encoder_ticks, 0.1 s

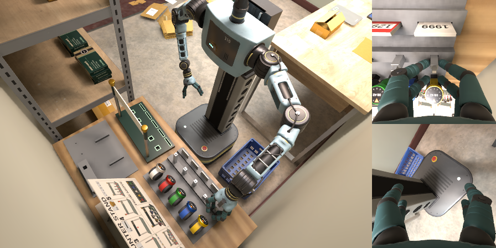R joints -23 52 -61 88 121 -9 6, 63 -168 563, 6 61 -79, 63 -64 -45, 112, tips 19 -66 131, 19 66 131, -19 66 131, -19 -66 131. L joints 89 69 -105 66 98 -50 -93, 578 532 900, 42 1 -91, -2 100 0, 15, tips 19 15 131, 19 -15 131, -19 -15 131, -19 16 131. Torso joints 698. Base. Camera 860 562 1880, -39 -36 -85, -78 62 9
1782,2639,1352,3053,3423,1951,2121,112,19,-66,131,19,66,131,-19,66,131,-19,-66,131,3063,2837,848,2804,3160,1477,985,15,19,15,131,19,-15,131,-19,-15,131,-19,16,131,698,0,0,2048

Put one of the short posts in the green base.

1783,2640,1351,3053,3422,1952,2121,112,19,-66,131,19,66,131,-19,66,131,-19,-66,131,3059,2835,848,2801,3161,1481,984,0,19,10,131,19,-11,131,-19,-11,131,-19,12,131,698,0,0,2048
